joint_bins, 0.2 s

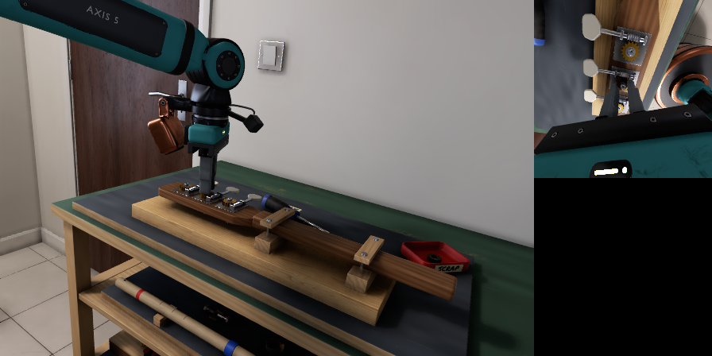R joints 21 -3 106 0 76 -132, 583 -203 109, 1 0 -100, -93 -36 -1, 16. Camera 66 -582 335, 86 42 -30, 47 -88 11

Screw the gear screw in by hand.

128 128 128 128 129 68 37
